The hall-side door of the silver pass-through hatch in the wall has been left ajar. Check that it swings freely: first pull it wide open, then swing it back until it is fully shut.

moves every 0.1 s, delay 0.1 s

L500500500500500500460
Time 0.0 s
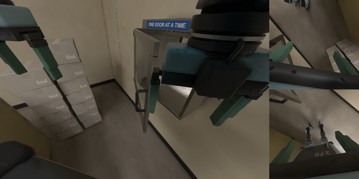C538 R523541278501600499597499476110e597501260 L438530302500600500403500525110e380490252

R504500499 L497503502500498499460
R510500497 L493508505500494496460
R519500495 L488516509501489493460
R527500493 L484523513501484490473
R535500491 L484530515500480487500
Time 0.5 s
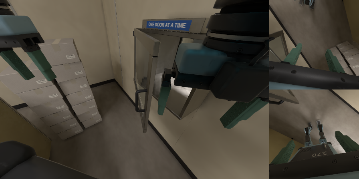C538 R529541276500600500597499476110e601502258 L434535305508600501401507514057e376494252

R539500490e532510477 L486536517498478485500
R542500489e533511474 L491540517497477483500e472546501
R543500489e533514472 L496542515496476483500
R542500489e530516473 L504541513495477483500
R541501489e527517473 L510540512494478483500
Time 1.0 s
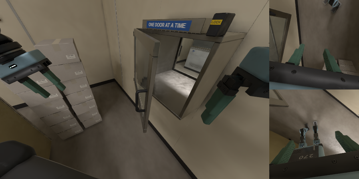C538 R551542271500600500597500476110e618509246 L429556313536593505411535471052e361517253

R539501490e523516473 L517538510492479482500
R536500491e519515475 L523536509491480482500
R530500492e515513479 L528533507490481481500
R522499494 L532529505489481480500
R513500497 L535524504488482480500
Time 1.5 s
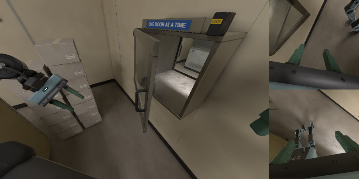C538 R569541266500600500597500476110e630517231 L441574318563577510445553435052e356532253

R505500499 L538519503487483480500
L542514501486484479500
L544508500486485479500
L544501499485486479500
L544495497484487478500
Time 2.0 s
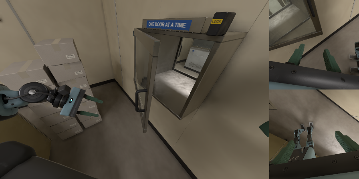C538 R572541265501600499597499476110e632519229 L463582318584552515488546412052e357544260

L543491496484488478500
L541486496484489478500
L537482496484491479500
L532481496485493481500
L525482497488495484500
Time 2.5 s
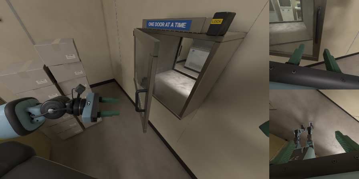C538 R572541265501600499597499476110e632519229 L484575316595521522519515403052e362566270

L517485497491496488500
L510491498494498492500
R500500500 L504496499497499496500
hold
hold
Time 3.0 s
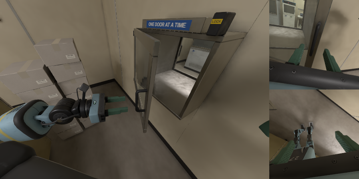C538 R572541265501600499597499476110e632519229 L491570315597508524524500403052e366573274

hold
L504501501
L510501503
L518501506
L523501508e525528517
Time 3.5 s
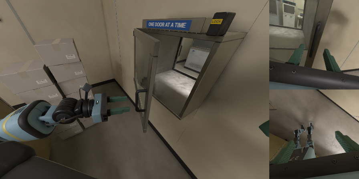C538 R572541265501600499597499476110e632519229 L494570315597508524524500403052e368576276

L525501507e527527517
L524502506e527524516
L519502505
L513501504
L506501502
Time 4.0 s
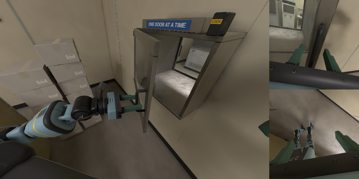C538 R572541265501600499597499476110e632519229 L505571319597508524524500403052e382590284

L502500500
hold
hold
L500500500500500500460
L500500500500500500460
L500500500500500500466
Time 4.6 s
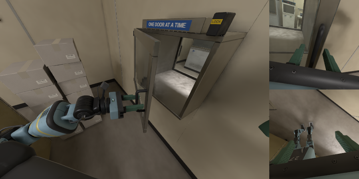C538 R572541265501600499597499476110e632519229 L507571319597508524524500403042e384591285

hold
hold
hold
L498500500
L492500500500500500496
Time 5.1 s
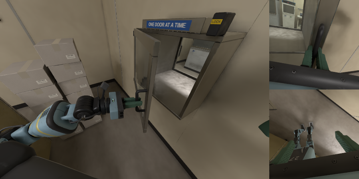C538 R572541265501600499597499476110e632519229 L507571319597508524524500403012e384591285

L485500500
L476501500
L469501501
L468501501499500501500
L469501502e475470479
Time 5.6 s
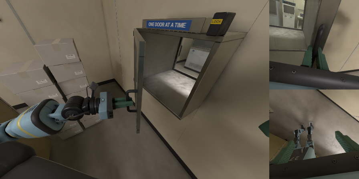C538 R572541265501600499597499476110e632519229 L495571319597508524524500403012e373581280

L470500503499499500500e480484475
L470500503
L471500504500499500504
L471500505499498500500
L471500505
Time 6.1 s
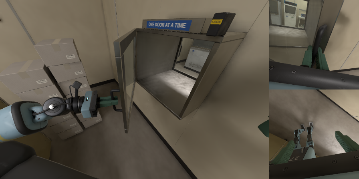C538 R572541265500600499597499476110e632519229 L479571321596509525525501403012e363573267

L470500506499498500500
L468500508499497500500
L466500509499496500500e500520474
L460500513499495500500
L453500517499494500500
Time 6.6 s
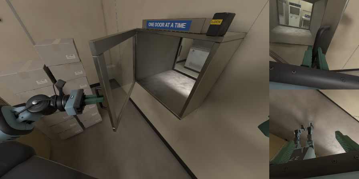C538 R572541266500600499597499476110e632519229 L462571326595509530530501405012e359577254

L448500521499493499500
L448500523499493499500
L449500526499492500500
L451500528499492500500
L452500531499491499500
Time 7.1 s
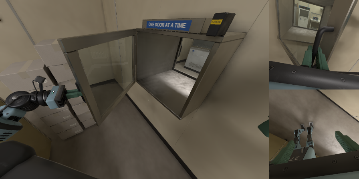C538 R572541266500600499597499476110e632519229 L435571338591509541541501409012e361585245

L452500533499491499500
L454500535499491500500
L456500537499491500500e497488515
L458500539499490500500
L459499541499490500500
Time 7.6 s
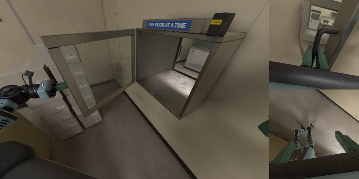C538 R572541266501600499597499476110e632519229 L411571356583508555555501416012e361584250

L462499542498490499500
L463499544499490499500
L467499543499490500500
L471499541499491500500
L475499539499492499500
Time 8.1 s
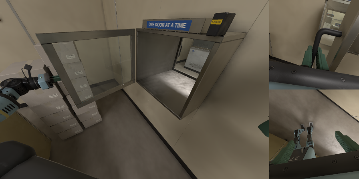C538 R572541265501600499597499476110e632519229 L392572379573509568568501427012e363577264

L477499539499492499500
L479499539499492499500
L481499537499492499500
L485499534499493499500
L489499528499494499500
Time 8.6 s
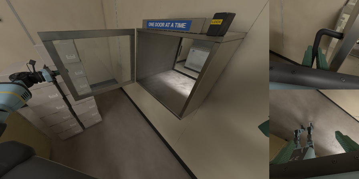C538 R572541265501600499597499476110e632519229 L379572399563508577577501437012e373574284

L493499521499496499500
L497499512
hold
L502499501
hold
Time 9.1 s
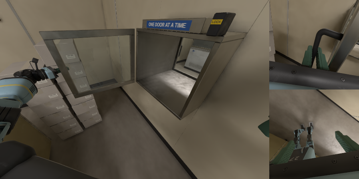C538 R572541265501600499597499476110e632519229 L376572406559508580580501441012e381569294

hold
L505499495
L508499488499502500500
L512499478500505499500
L516499470500506499500
L519499464500507499500
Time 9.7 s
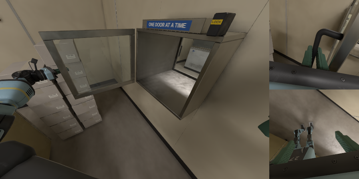C538 R572541265501600499597499476110e632519229 L378572401561509579579501438012e376573288

L521500462499508499500
L523500462499508499500
L525500462499508499500e484503467
L526500462499508499500e491512471
L529500460500509499500e495516472
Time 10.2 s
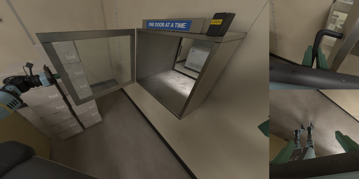C538 R572541265501600499597499476110e632519229 L390571382571509570570501429012e364576268

L533501457500510499500e496515471
L537501456499510499500e497513472
L539501457499510499500
L541501459499510499500
L542501461499509499500
